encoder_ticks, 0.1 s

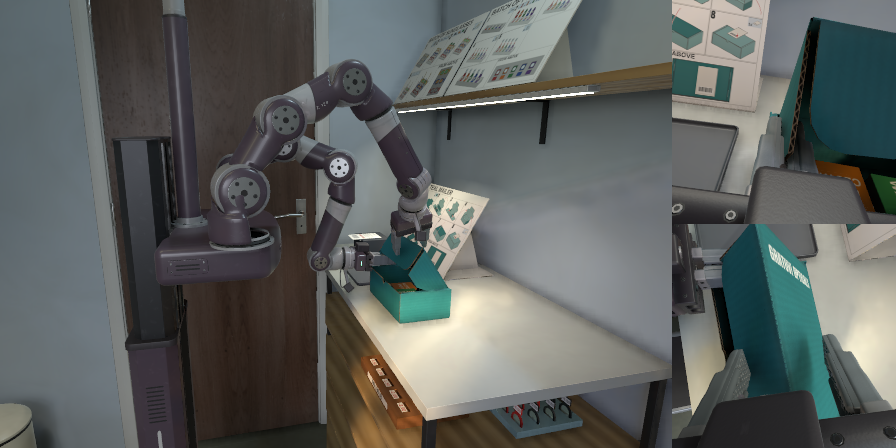R joints -8 33 18 98 -112 -32 36, 502 -13 1058, 20 53 -83, 97 -2 22, 67. L joints -19 61 38 102 19 -106 6, 499 111 982, 100 -2 -7, -2 -100 -2, 7. Torso joints 824. Base. Camera 62 -1061 1363, 21 95 -22, 98 -22 0
1952,2418,2249,3167,776,1684,2455,67,1833,2744,2477,3207,2259,846,2111,7,824,0,0,2048

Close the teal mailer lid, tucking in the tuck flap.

1951,2425,2259,3157,799,1695,2430,63,1834,2743,2478,3209,2254,845,2115,5,824,0,0,2048
